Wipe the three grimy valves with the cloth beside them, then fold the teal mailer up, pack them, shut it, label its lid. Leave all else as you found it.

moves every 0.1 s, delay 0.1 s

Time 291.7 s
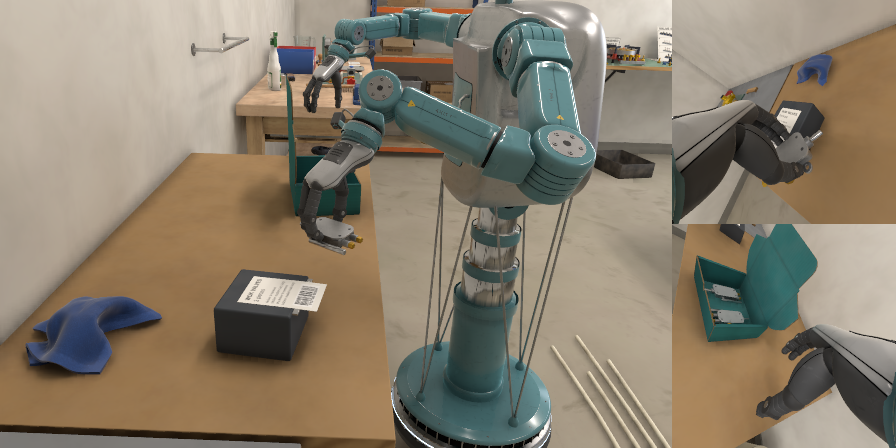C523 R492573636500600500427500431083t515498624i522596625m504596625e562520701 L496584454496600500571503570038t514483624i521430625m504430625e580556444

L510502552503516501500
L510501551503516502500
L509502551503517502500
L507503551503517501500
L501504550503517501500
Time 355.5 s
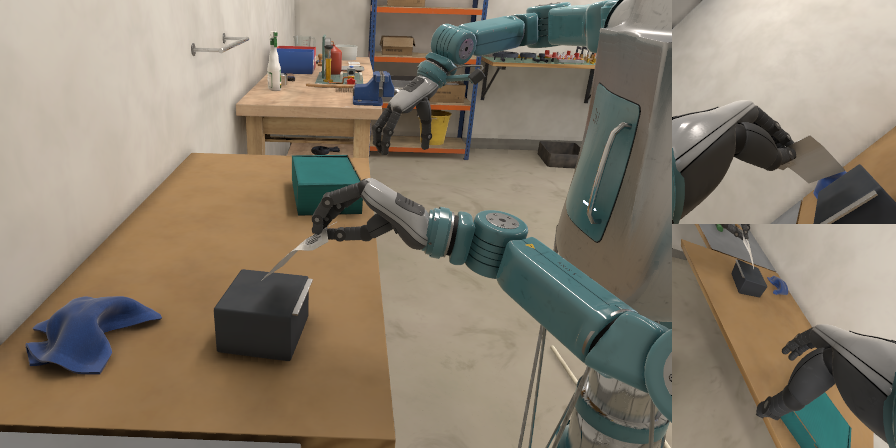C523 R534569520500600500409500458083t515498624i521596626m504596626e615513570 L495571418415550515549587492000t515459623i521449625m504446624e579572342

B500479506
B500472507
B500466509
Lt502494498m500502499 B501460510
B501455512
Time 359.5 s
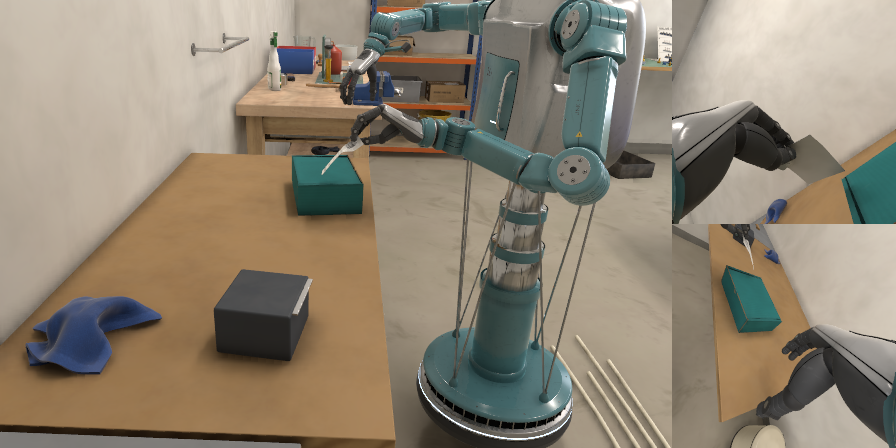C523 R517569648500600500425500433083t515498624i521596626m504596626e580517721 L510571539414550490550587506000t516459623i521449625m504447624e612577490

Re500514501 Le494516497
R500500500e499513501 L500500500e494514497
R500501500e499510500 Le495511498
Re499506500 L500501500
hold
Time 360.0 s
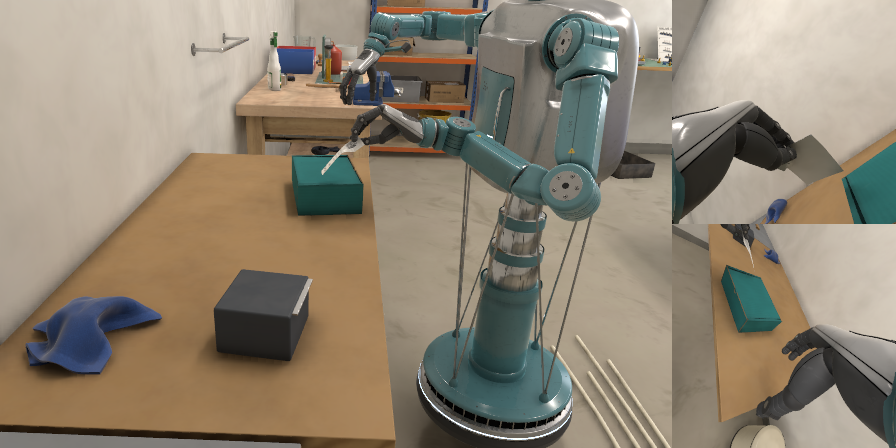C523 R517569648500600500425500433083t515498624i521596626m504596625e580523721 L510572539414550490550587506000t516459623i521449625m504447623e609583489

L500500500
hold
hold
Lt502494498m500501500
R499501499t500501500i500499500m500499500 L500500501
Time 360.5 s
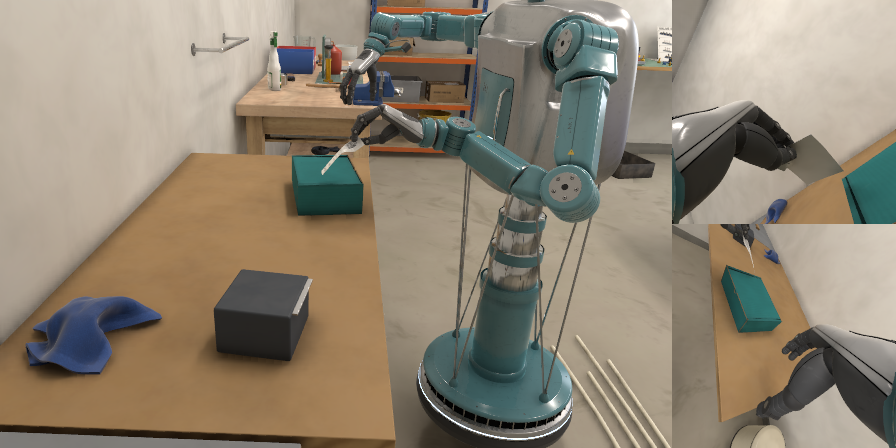C523 R517569648500600500425500433083t515498624i521596626m504596626e580523721 L510572539414550490550587506000t516459623i521449625m504447623e609583489

R490501487502494499500 L495500512
R479502472505488497500t500502500 L489501527
R471503462507484496500t500504501i500499500 L485502535
R470504459507483497500t500502500m500499500 L485501537e477511534
R472503459507483497500t500503500i500499500 L486500536e477508533
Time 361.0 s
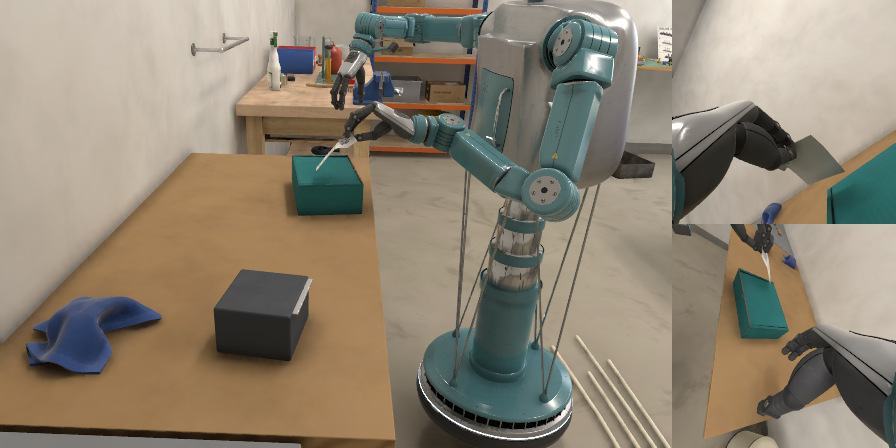C523 R506571634504600509441509420079t515501625i521594626m504595625e559525709 L505572552414550490550587506000t516459623i521449625m504447624e602588501

R472503460507483497500t500499500 L486500536500500500500e479506534
R471503460507483497500t500503500i500498500m500499500 L486502536e481504534
R471503460507483497500t500510501i500493501m500496500 L486504536e483502533
R471503460507483497500t500501500i500498500m500497500 L492515526500500500500t501493498m501503499e493503523
R471504460507483497500t500506500i500495500m500497500 L499528514t501492498i499506498e504504510
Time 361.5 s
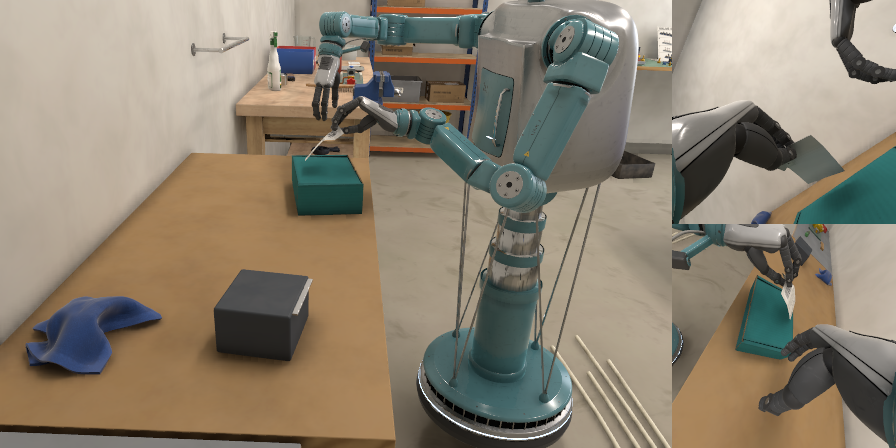C523 R491572615506597523469523408069t515507625i521590626m504591625e538524682 L499574570414550489549587506000t516459623i521449625m504447624e594591518

R476506458506485498500t500496499i500502499m500499500 L506535505t501491497e512505501
R482509456505488499500i500501500 L511534502t501494498i500505498m500502499e514504498
R492515454503493499500i500502500 L512529501e512504498
R501520453501497500500 L509524501
R506522451 L506519501i499505498
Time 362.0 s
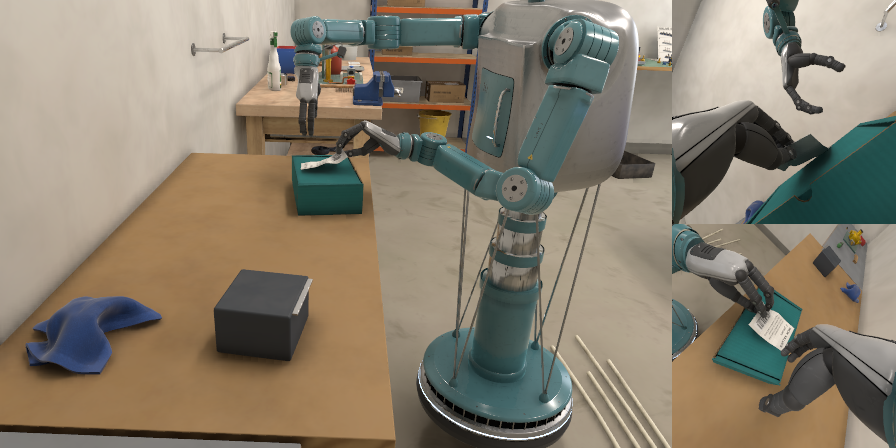C523 R484578592505595531488531406072t515503624i521591626m504591626e531526650 L503590571414550489549587506000t516459624i522449625m504447624e600593518

R507522452 L505514501
R505520467 L503509500
R502516486
R499514499
R499514501
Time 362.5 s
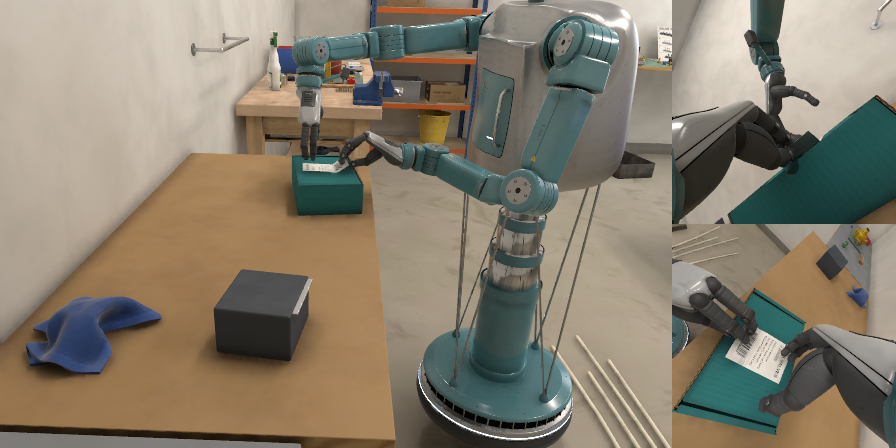C523 R485588578504595531487531406073t515503624i521591626m504591626e533530637 L505594571414550489550587506000t515459624i521449625m504447624e601593518

R500514500
R500514500 Lt502492497i499507497m500503498
R500509501 Lt502491497
Lt502490497i499508497
Li500508497m500503499
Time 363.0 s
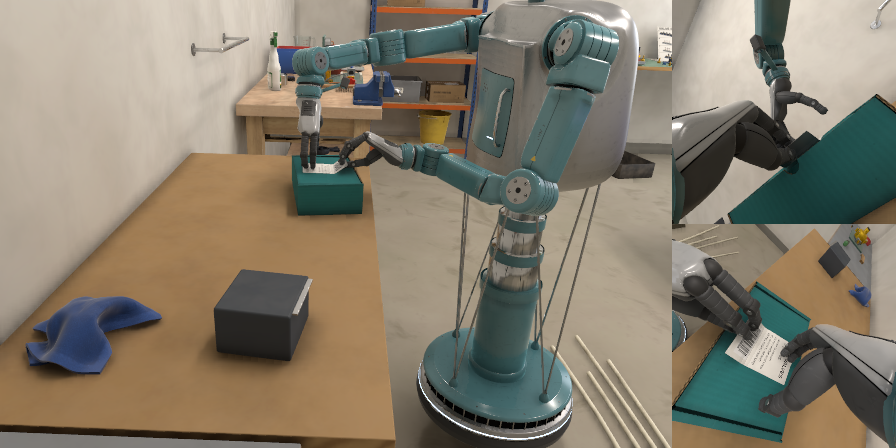C523 R485592578504595530487530405072t515503624i521590626m504590625e533533637 L505594571414550489550587506000t515459624i520449625m504447624e601593518

R500504502m501501500
Lt503490496
Ri500502499m501502500
hold
R501501502
R505495503i500503500e497493506
R510490503i500501500
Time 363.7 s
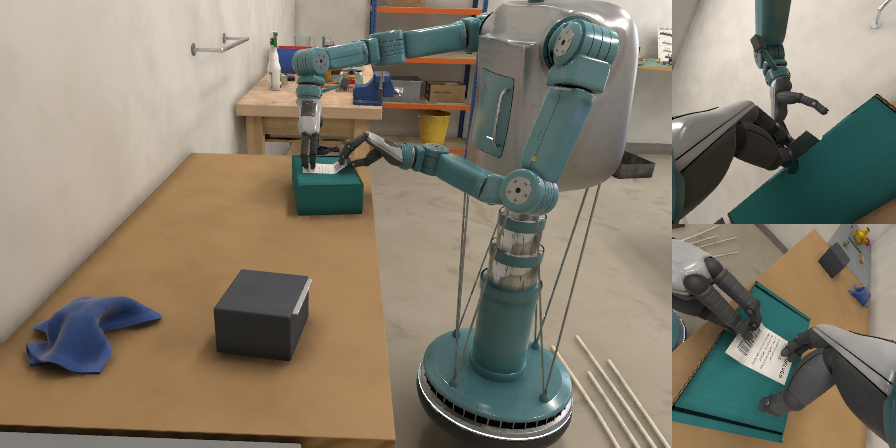C523 R486592578504595530487530406073t515503624i521591625m505591625e533532638 L505594571414550489550587506000t515459623i521449625m504447624e601593518

R516490503
R519496503i500499500m499499500
R518503503
R513508503
R507511502
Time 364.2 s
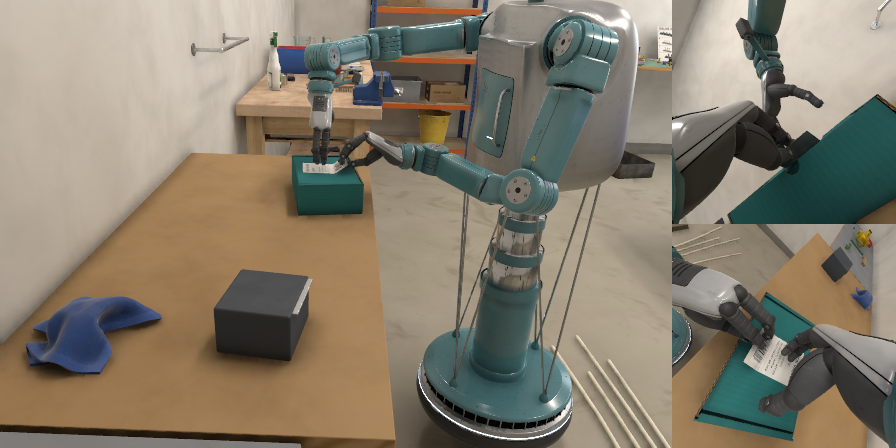C523 R494591579504595531487531406073t515503624i521591625m504591625e532532647 L505594571414550489550587506000t515459623i521449625m504447624e601593518

R502510501
R500506500
Lt501494498i499505498m500502499
L499498500t500499500i500501500m500501500
Ri500501501m501502501 L498497500t500501500i500499500m500499500
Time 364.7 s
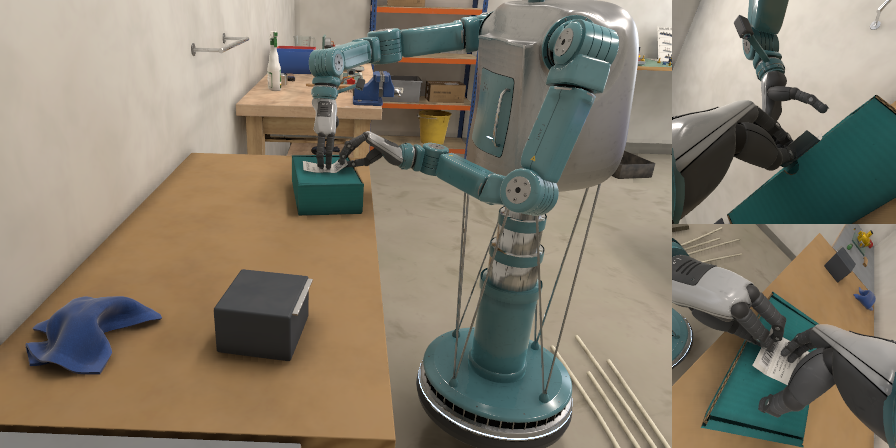C523 R495593579504595530487530405071t515503624i521590625m504589625e532533647 L505594571414550489550587506000t516460624i521449625m504448624e601593518

Rm501503501 L498496500t500501500i500498500m500498500
L498496500t500499500i500500499m500499500
Ri500502500 L497496499t500500499i500499500m500499500
Rm500503500 L498497499t500504499i500494500m500495500
Ri500503500m500504500 L499498500t500511499i500488500m500490500
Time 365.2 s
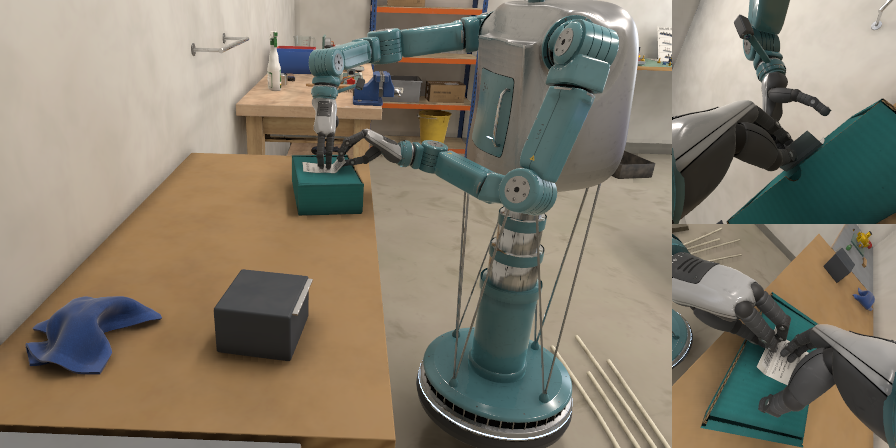C523 R495592579504596529487530405071t515503624i521589626m504589625e532533647 L503593571414550489550587506001t515462624i521448625m504446624e600593518

L502498500t500512500m500491501
L506499501t500511500i500492500m500494501
L511499501t500507500m500497501
Ri499503499 L514498502t500503500
Ri499504499 L515497503t500501500
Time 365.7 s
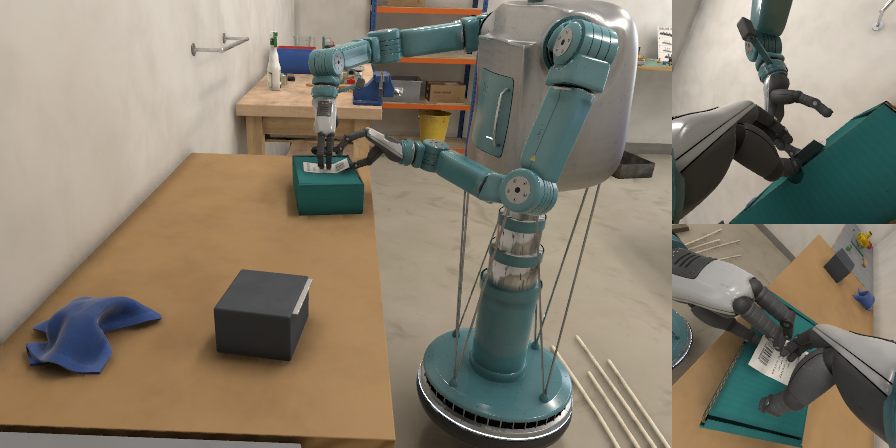C523 R495592579504596529487529405072t515503624i522589626m505591625e532533647 L506592571414550489549587506027t515477624i521435625m504436625e602593517

L514495504t500499500
Ri499504499 L513492503t500497500
Rm499504500 L512490503t500495500
Rm498504501 L510488502t500494499
L510487502t500492499
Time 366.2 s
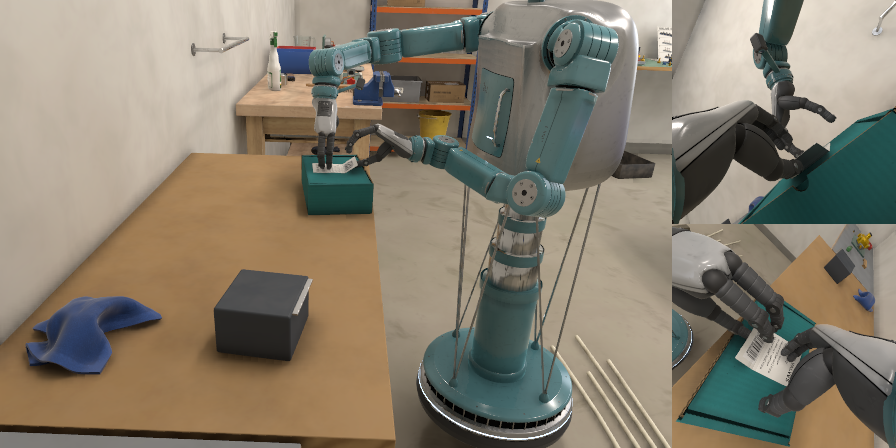C523 R495592579504596529488529405072t515503624i521591625m505590625e532533647 L511588572414550489550587506029t515479625i521435625m504435625e605594517

L509488502t500491498
Ri498503500 Lt500489498e500500499
Rm499505501 Lt500488498
Ri498504500 Lt501490498
Ri500500501 Lt500498500
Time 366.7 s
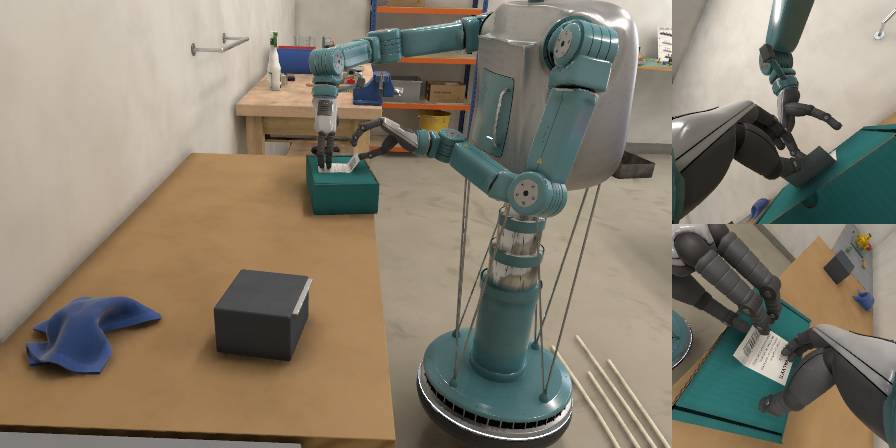C523 R495592579504596529488529405073t515503624i520592625m504591625e532533648 L514585573414550489549587506020t515470624i521435625m504435625e605594517

hold
Ri501499500 Lt500502501
Ri501499500
hold
Ri501499500 L498501500
Ri501499500
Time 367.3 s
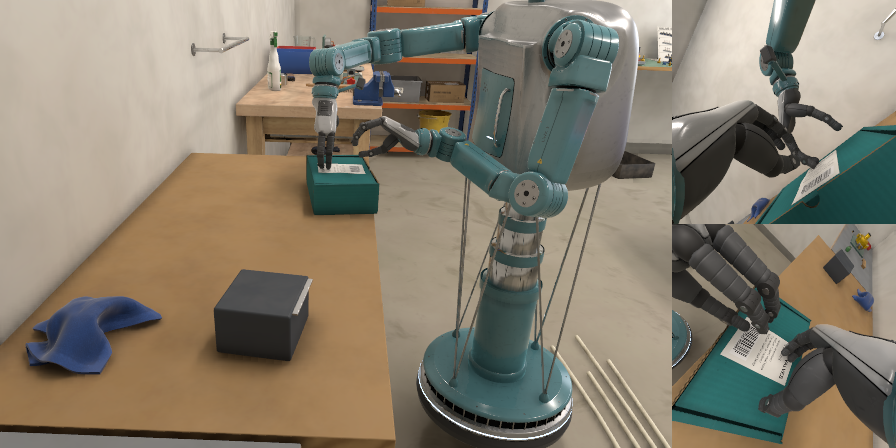C523 R495592579504596529487529405073t515503624i521592625m504591625e532533648 L514585573414550489550587506021t515471624i521435625m504435625e605594517

hold
hold
R502498502 L500494484t500505500i500496500m500495500
R506492503502501499500m500505500 L500487469t500503500i500497500m500497500
R514491502i499500500 L500484461t500508500i500492500m500492500
R519493502m501498499 L501484461t500502500i500498500m500498500e505489466
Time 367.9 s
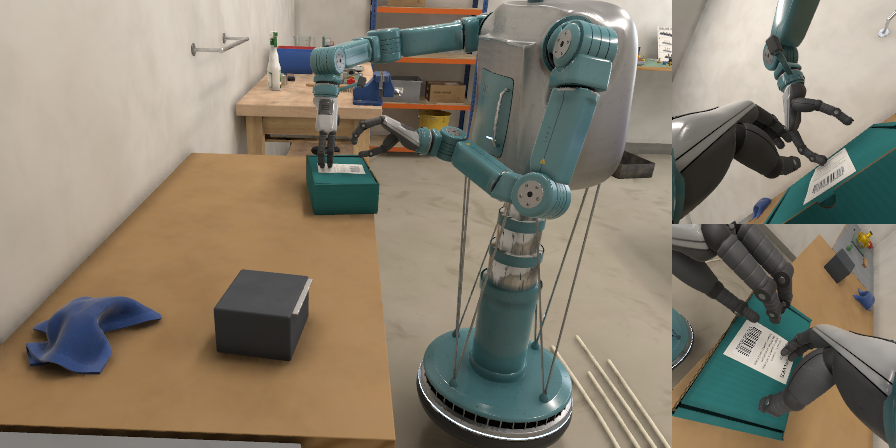C523 R497590580504595530487530406075t515503624i522591625m503595626e532532650 L513582564414550489550587506027t515474624i521432625m504432625e607592508

R519500503m501496500 L501485462t500507500i500494500m500494500e505487465
R515506503m500496500 L500485462t500502500i500498500m500498500e505485466
R508511502 L500488464500501497500t500507500i500493500m500493500e505483466
R503511500 L501490468499503493500t500502500i500498500m500498500
R501508500 L502492473498506488500t500507500i500494500m500494500
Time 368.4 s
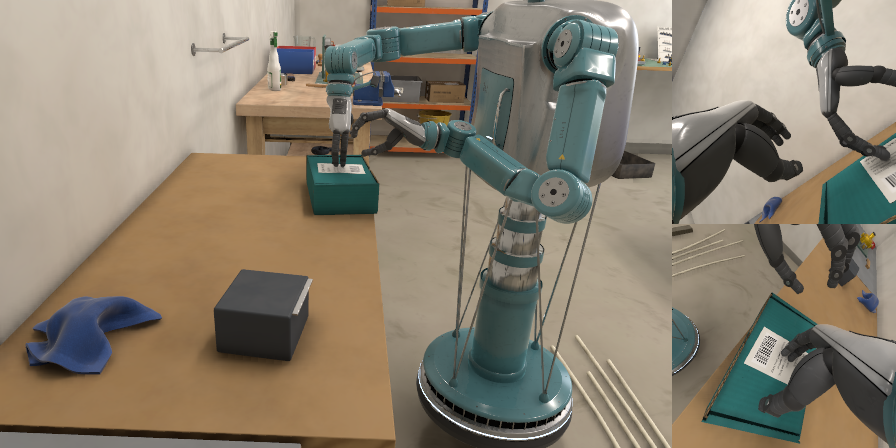C523 R504592580504595530487531406072t515503624i521590625m504590625e532533654 L513574544416554491554584505043t515482624i521424625m504424625e609584490

R501503500 L501495477497508485500t500502500i500499500m500499500
R504497501i501501500 L498498478497509483500t500507500i500493500m500493500
R508491502 L495500477497509482500t500502500i500498500m500498500
R513490503e499490507 L496499477498509482500t500507500i500493500m500493500
R518494503 L500497477498509483500t500502500i500499500m500499500
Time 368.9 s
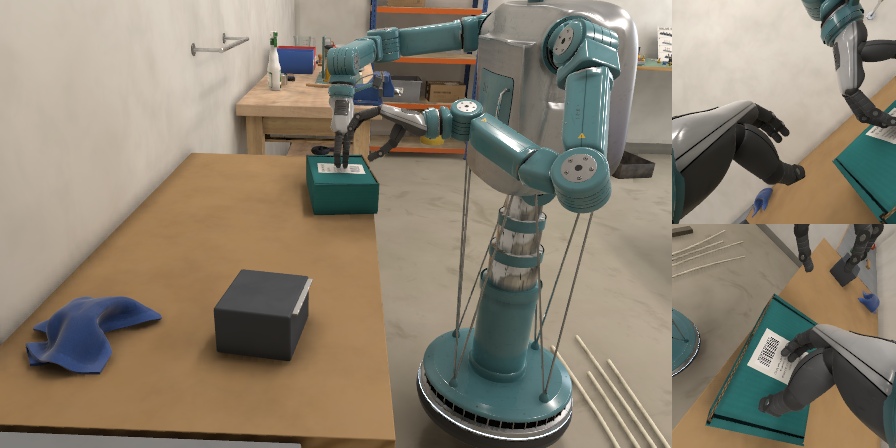C523 R506590581505595530487531406073t515503624i521591625m504591625e532531656 L513574533432574498574567491053t515487624i522419625m504419625e606566471

R519500502 L505495478498509483500t500507500i500493500m500494500
R515506502 L509494479498509482500t501502500i500498500m500498500
R509510501 L508494480498509482500t501507500i500493500m500493500
R504512501 L506495479498509482500t500502500i500498500m500498500
R500508500 L503497479498509483500t500507500i500493500m500493500
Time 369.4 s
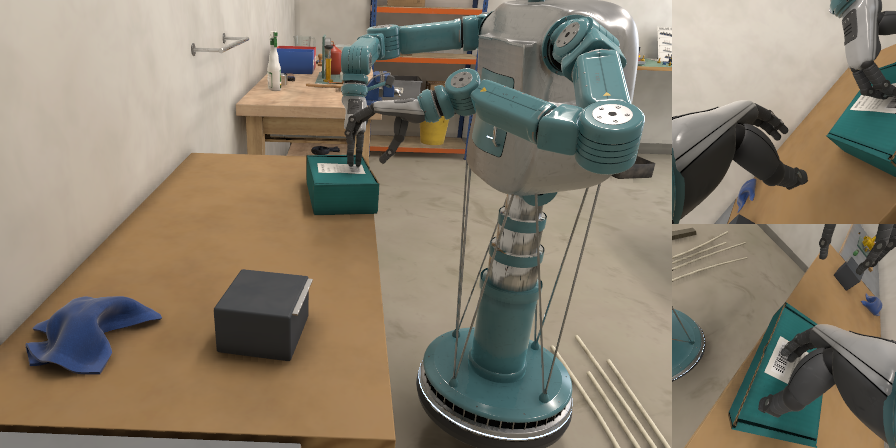C523 R514592581505595531487531406073t515503624i521591625m504591625e533532658 L516572522458591502588541475067t515494625i522412625m504412625e607543460

R499500501 L502497479498509483500t500503500i499498500m500498500
R499483503 L501498479498509482500t500507500i499493500m501492500
R498465506500501500500t500498500i499502500m500503500 L501498479498509482500t500503500i500497500m501497500
R496463517498506502500t500497500i499503500 L502497480498509483500t500508500i500493500m500492500
R494474531496512503500t500498500i500502500 L502497481498509484500t500511499i500490499m500489500
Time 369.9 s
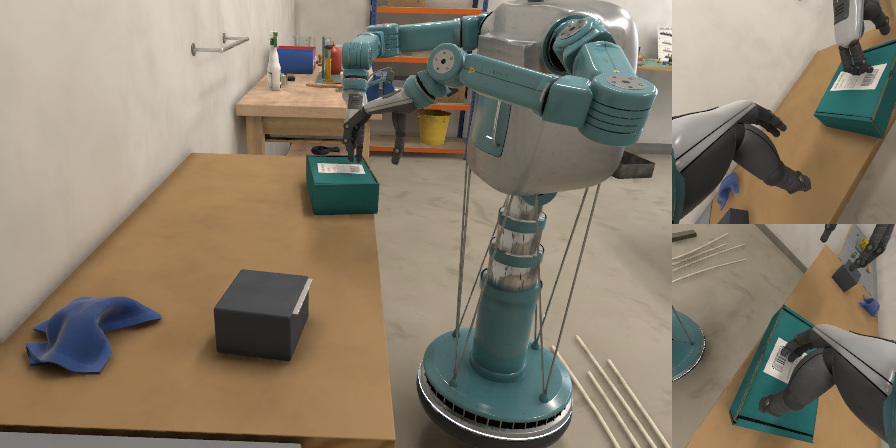C523 R513582584504596529483529406075t515502624i521592625m504592625e533527663 L518570509491600502590509458083t515502625i521404626m504405625e604536459

R491484541494515503500t500496500i500504500m500504500e510492549 L501498489498506489500t500510498i500490499m500489500
R490489545493516502500t500498500i500502500m500502500e515494552 L501500497
R490491546494516503500t500495500i500505500m500505500
R491490546494516503500t500498500i500502500m500502500
R491491546494516503500t500494500i500505500m500506500
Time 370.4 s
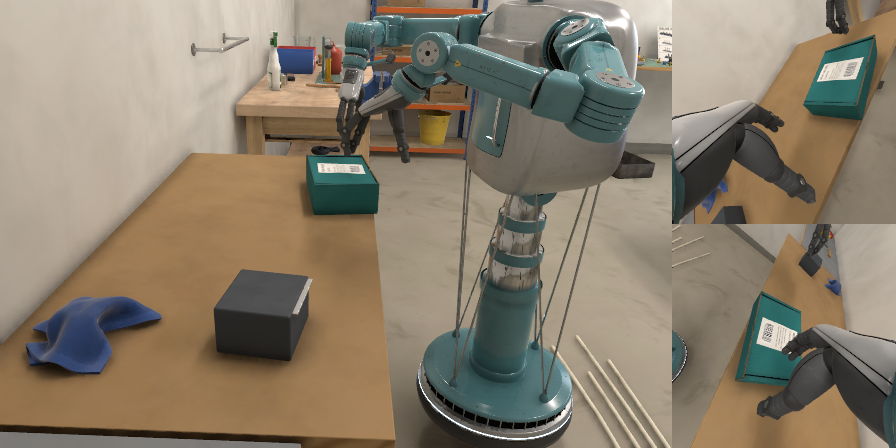C523 R509576605505598518458518411084t515497624i521597625m504596625e542525688 L519570506500600500588500453096t515511623i521396625m504394626e601536459

R490491546493516503500t500498500i500502500m500502500
R490491546493516503500t500494500i500505500m500506500
R491491546494516503500t500498500i500502500m500502500
R491491546494516503500t501495499i500505499m500506500
R491492543494515503500
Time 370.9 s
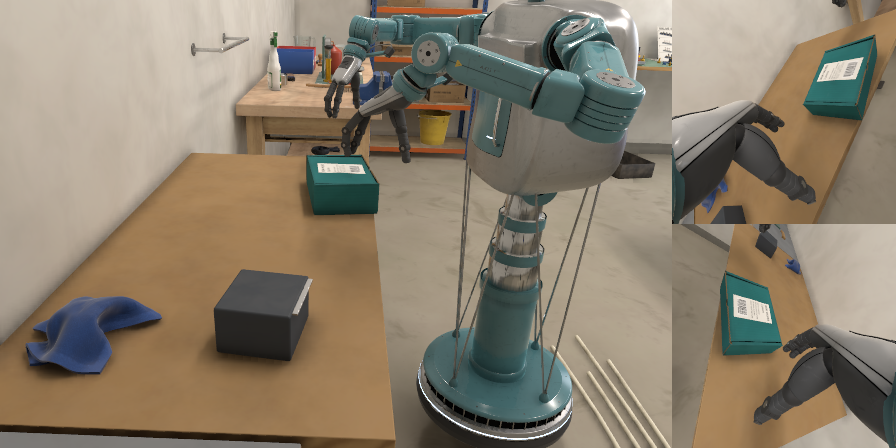C523 R505571628502600505434505425096t515491624i521603625m504602625e558525708 L519570506500600500588500453096t515512623i521396625m504394625e601536459

R494495528496509502500
hold
R500500500
hold
hold
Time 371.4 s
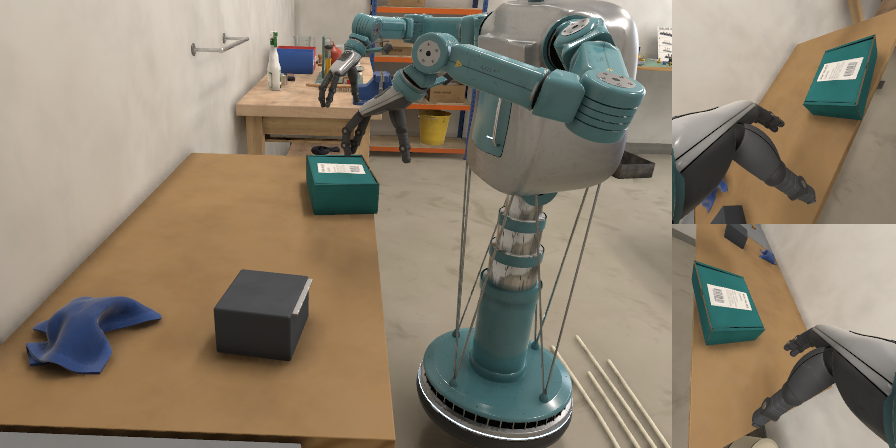C523 R503570638500600500426500433096t515488623i521605624m504606625e564525712 L519570506500600500588500453096t515512623i521396625m504394625e601536459

hold
hold
L501499500
hold
hold
hold
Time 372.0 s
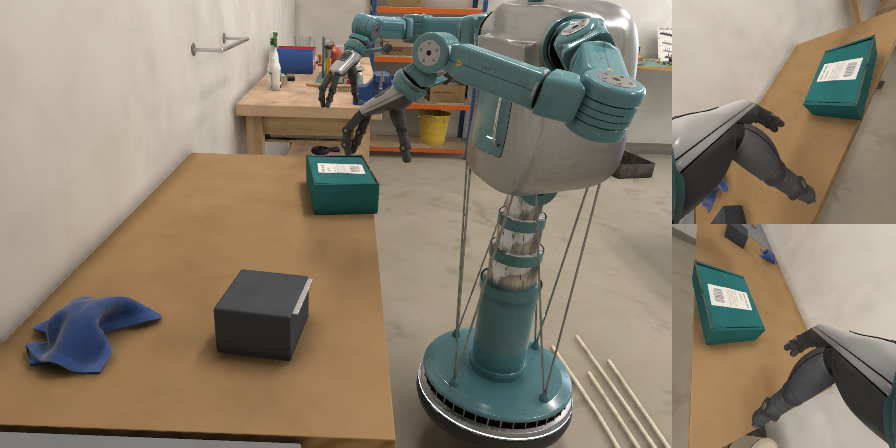C523 R503570638500600500426500433096t515488623i521605624m504606625e564525712 L519570506500600500588500453096t515512623i521396625m504394625e601536459

hold
hold
hold
hold
hold
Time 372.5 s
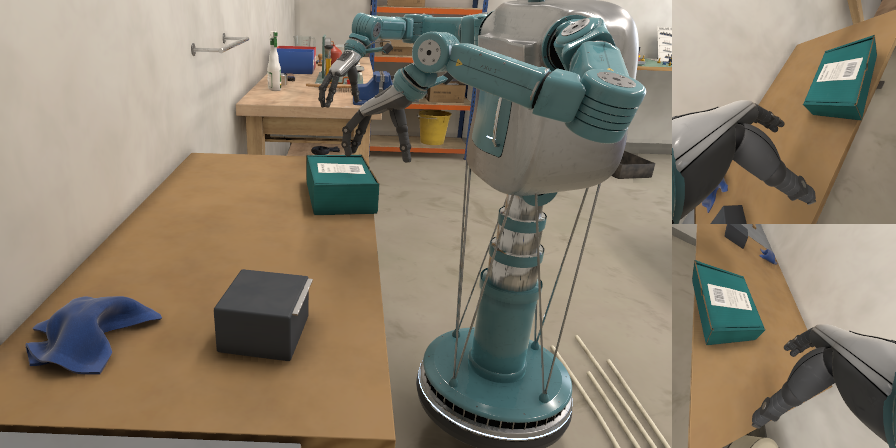C523 R503570638500600500426500433096t515488623i521605624m504606625e564525712 L519570506500600500588500453096t515512623i521396625m504394625e601536459

hold
hold
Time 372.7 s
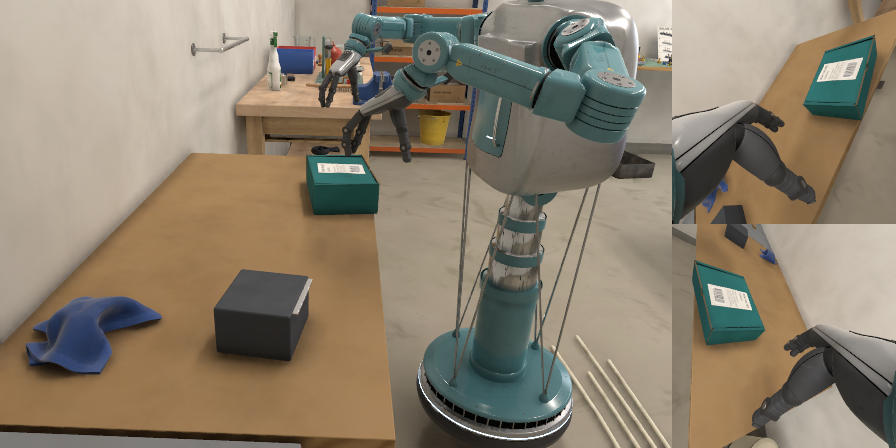C523 R503570638500600500426500433096t515488623i521605624m504606625e564525712 L519570506500600500588500453096t515512623i521396625m504394625e601536459

hold
hold
hold
hold
hold
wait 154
done
